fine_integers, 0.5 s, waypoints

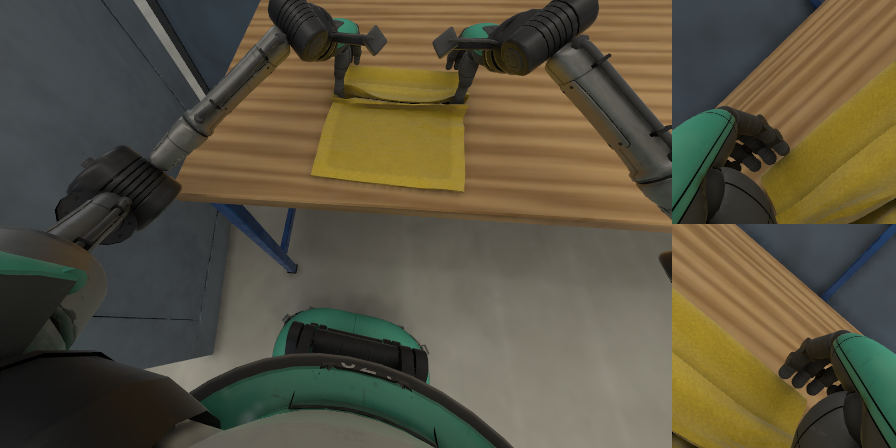R 684 -113 31, 29 4 -96, 95 13 29, 77, tips 17 -4 123, 21 88 125, 4 88 125, -12 88 121, -28 90 109. L 686 108 29, 28 -4 -96, -95 15 -29, 78, tips 16 6 122, 21 -87 125, 4 -87 125, -13 -88 121, -28 -89 109. Base. Head 12 50. Camera 187 16 346, 39 13 -91, 20 -98 -6
68398,-11349,3099,19254,22114,3264,7678,1657,-406,12260,2097,8787,12493,397,8759,12480,-1243,8769,12145,-2769,8972,10906,68554,10824,2927,-19035,22327,-3272,7779,1627,551,12155,2083,-8722,12523,395,-8734,12529,-1285,-8770,12119,-2765,-8890,10877,0,0,0,2095,8739

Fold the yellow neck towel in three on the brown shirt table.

67126,-11455,3028,19891,22616,2080,6773,1516,545,12444,2095,8784,12495,391,8712,12454,-1239,8757,12118,-2721,8910,10898,67248,10989,2792,-19678,22822,-2053,7042,1471,-401,12330,2076,-8789,12543,390,-8751,12532,-1290,-8773,12115,-2763,-8898,10892,11,1,0,2104,8735
